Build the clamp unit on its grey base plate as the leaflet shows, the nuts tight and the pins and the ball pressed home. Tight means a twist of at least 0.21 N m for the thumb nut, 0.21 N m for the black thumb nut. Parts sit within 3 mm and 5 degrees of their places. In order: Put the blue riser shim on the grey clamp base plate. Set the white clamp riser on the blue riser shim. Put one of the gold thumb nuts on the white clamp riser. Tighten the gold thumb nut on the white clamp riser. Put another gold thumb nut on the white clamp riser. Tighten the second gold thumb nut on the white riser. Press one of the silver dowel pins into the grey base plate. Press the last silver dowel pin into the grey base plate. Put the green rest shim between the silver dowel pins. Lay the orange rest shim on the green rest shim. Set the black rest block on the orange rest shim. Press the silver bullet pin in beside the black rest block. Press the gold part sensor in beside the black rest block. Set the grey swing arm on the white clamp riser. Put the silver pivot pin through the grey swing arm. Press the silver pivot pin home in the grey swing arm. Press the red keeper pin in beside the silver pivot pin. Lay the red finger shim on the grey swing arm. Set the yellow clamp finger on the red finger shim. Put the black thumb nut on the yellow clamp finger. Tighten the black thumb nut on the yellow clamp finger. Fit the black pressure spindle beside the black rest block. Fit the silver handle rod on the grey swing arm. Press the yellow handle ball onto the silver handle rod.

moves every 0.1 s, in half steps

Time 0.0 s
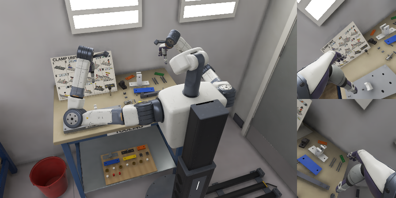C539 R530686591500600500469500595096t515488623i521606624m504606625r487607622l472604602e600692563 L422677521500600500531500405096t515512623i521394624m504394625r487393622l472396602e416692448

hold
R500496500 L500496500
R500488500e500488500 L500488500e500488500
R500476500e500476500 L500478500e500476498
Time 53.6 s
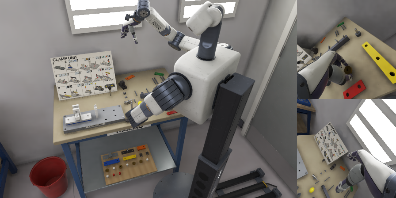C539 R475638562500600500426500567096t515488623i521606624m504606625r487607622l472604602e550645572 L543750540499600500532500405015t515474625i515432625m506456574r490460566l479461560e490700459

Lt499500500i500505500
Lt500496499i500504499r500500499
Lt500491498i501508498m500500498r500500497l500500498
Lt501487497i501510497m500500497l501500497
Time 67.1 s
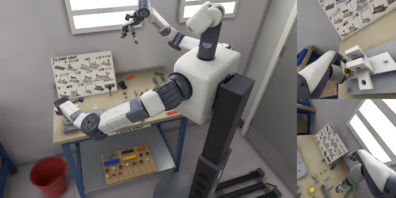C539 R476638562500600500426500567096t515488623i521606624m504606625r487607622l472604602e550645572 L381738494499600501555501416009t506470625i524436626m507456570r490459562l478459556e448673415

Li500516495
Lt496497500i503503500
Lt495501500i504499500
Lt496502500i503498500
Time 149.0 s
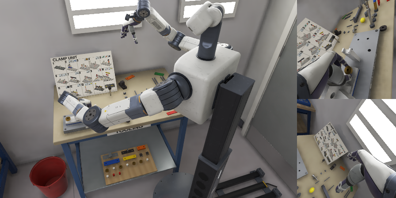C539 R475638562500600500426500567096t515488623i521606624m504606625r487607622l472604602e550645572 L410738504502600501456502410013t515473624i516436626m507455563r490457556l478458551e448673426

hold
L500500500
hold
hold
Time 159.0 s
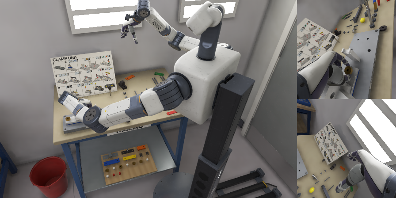C539 R475638562500600500426500567096t515488623i521606624m504606625r487607622l472604602e550645572 L410738504502600501456502410012t509473624i522436626m507456569r490458562l478460556e448673425

Lt499481497i501517495
hold
Lt496496500i503504500
Lt496499500i504501500
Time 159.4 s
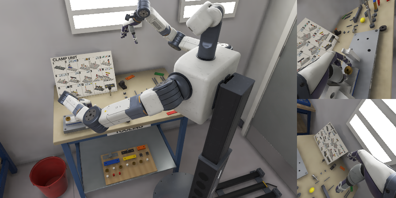C539 R475638562500600500426500567096t515488623i521606624m504606625r487607622l472604602e550645572 L410738504502600501456502410005t501468624i529440626m507456569r490458562l478460556e448673425

Lt495501500i504499500
Lt499503500i501497500
Lt506507500i495493500
Lt513509500i487492500
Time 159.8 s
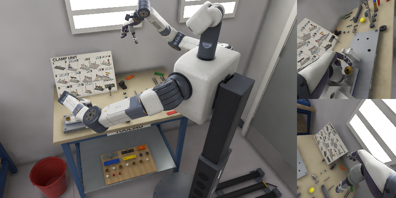C539 R475638562500600500426500567096t515488623i521606624m504606625r487607622l472604602e550645572 L410738504502600501456502410010t500471624i531437626m507456569r490458562l478460556e448673425

Lt517507500i484494500
Lt513502499i489499499
Lt507494499i496507499
Lt502487498i500513498
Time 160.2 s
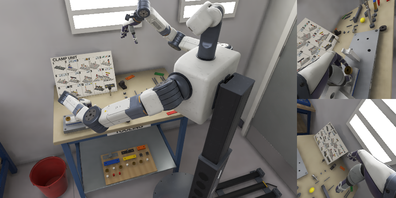C539 R475638562500600500426500567096t515488623i521606624m504606625r487607622l472604602e550645572 L410738504502600501456502410016t516476624i516433625m507456569r490458562l478460556e448673425

Lt501485497i502515497
Lt498486497i502514496
Lt497486497
Lt496486497i503514496
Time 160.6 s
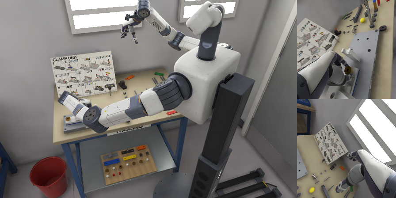C539 R475638562500600500426500567096t515488623i521606624m504606625r487607622l472604602e550645572 L410738504502600501456502410013t515474624i516436626m507456569r490458562l478460556e448673425

Lt496485497i505515496
Lt496483497i505515496
Lt496482497i504516496
Lt498482497i502516495
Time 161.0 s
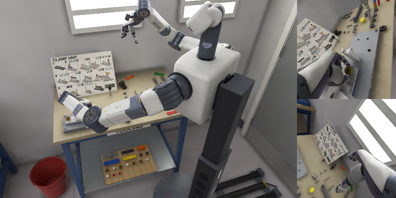C539 R475638562500600500426500567096t515488623i521606624m504606625r487607622l472604602e550645572 L410738504502600501456502410012t509473625i522437626m507456569r490458562l478460556e448673425

Lt500482497i500517495
Li498516495
Lt496498500i503502500
Lt495501500i504499500
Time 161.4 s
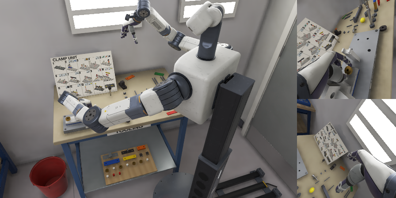C539 R475638562500600500426500567096t515488623i521606624m504606625r487607622l472604602e550645572 L410738504502600501456502410004t501467624i530441626m507456569r490458562l478460556e448673425

Lt497503500i503498500
Lt503506500i498494500
Lt511508500i490492500
Lt516508500i484492500
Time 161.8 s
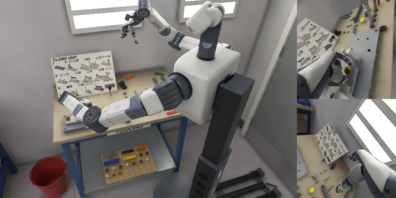C539 R475638562500600500426500567096t515488623i521606624m504606625r487607622l472604602e550645572 L410738504502600501456502410013t503473624i528435626m507456569r490458562l478460556e448673425

Lt514504500i486497500
Lt508498499i492503499
Lt504490498i499511498
Lt502485497i502515497
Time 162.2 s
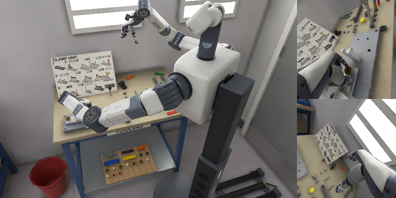C539 R475638562500600500426500567096t515488623i521606624m504606625r487607622l472604602e550645572 L410738504502600501456502410015t516475624i515434626m507456569r490458562l478460556e448673425

Lt498486497i502515496
Li502514496
Lt497486497i503514496
Lt497485497i505515496
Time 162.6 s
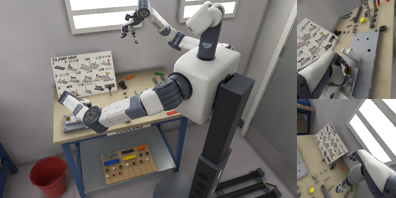C539 R476638562500600500426500567096t515488623i521606624m504606625r487607622l472604602e550645572 L410738504502600501456502410013t514474624i516435626m507456569r490458562l478460556e448673425

Lt496484497i505515496
Lt496483497i504516496
Lt498482497i503517495
Lt499482497
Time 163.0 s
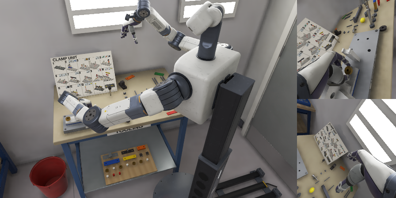C539 R475638562500600500426500567096t515488623i521606624m504606625r487607622l472604602e550645572 L410738504502600501456502410010t506471624i525437626m507456569r490458562l478460556e448673425

Lt502482497i499517495
Lt496496500i502503500
Lt495500500i503500500
Lt496502500i504499500
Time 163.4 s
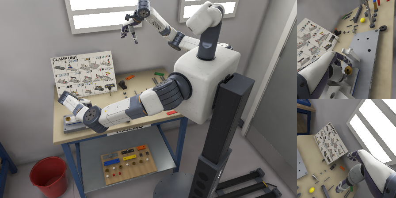C539 R475638562500600500426500567096t515488623i521606624m504606625r487607622l472604602e550645572 L410738504502600501456502410005t500467624i530440626m507456569r490458562l478460556e448673425

Lt500504500i500496499
Lt507508500i493493500
Lt515509500i486492500
Lt517507500i485494500
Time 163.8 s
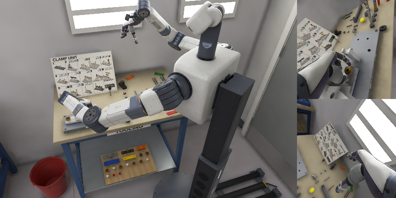C539 R475638562500600500426500567096t515488623i521606624m504606625r487607622l472604602e550645572 L410738504502600501456502410013t502473624i527435626m507456569r490458562l478460556e448673425

Lt511501499i490500499
Lt505492499i496508499
Lt502486498i501514498
Lt501485497i502515497
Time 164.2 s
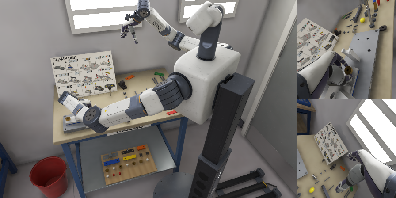C539 R475638562500600500426500567096t515488623i521606624m504606625r487607622l472604602e550645572 L410738504502600501456502410015t516475624i515434626m507456569r490458562l478460556e448673425

Lt498486497
Lt497486497i503514496
Lt496485497i504515496
Lt496484496i505515495
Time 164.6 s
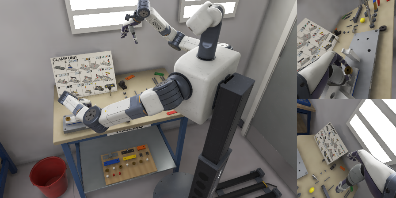C539 R476638562500600500426500567096t515488623i521606624m504606625r487607622l472604602e550645572 L410738504502600501456502410013t514474624i516435626m507456569r490458562l478460556e448673425

Lt496483496i504516495
Lt497482497i503516495
Lt499482498i502517496
Lt501482498
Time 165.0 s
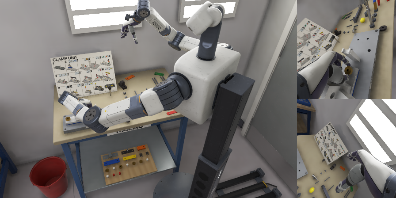C539 R475638562500600500426500567096t515488623i521606624m504606625r487607622l472604602e550645572 L410738504502600501456502410009t505470625i526438626m507456569r490458562l478460556e448673425

Li498516495
Lt496498499i504502499
Lt495501499i505500499
L500502500t497503500i503498500
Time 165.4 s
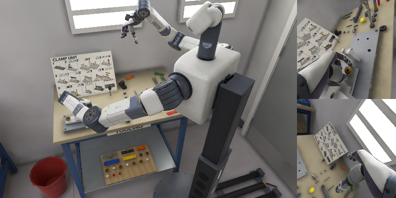C539 R475638562500600500426500567096t515488623i521606624m504606625r487607622l472604602e550645572 L410738504502600501456502410005t499468624i532441626m507456569r490458562l478460556e448673425

Lt504507500i496494500
Lt512509500i488491500
Lt517508500i484493500
Lt513503500i487497500
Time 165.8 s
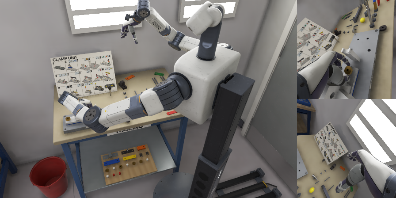C539 R475638562500600500426500567096t515488623i521606624m504606625r487607622l472604602e550645572 L410738504502600501456502410018t510476624i521432626m507456569r490458562l478460556e448673425

Lt507496499i494505499
Lt503488498i500512498
Lt501484497i502516497
Lt498486497
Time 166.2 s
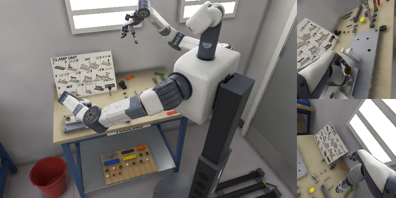C539 R475638562500600500426500567096t515488623i521606624m504606625r487607622l472604602e550645572 L410738504502600501456502410014t516474624i515435626m507456569r490458562l478460556e448673425

Lt497486497i502514496
Lt497486497i504514496
Lt497485497i505515496
Lt496484497i505515496
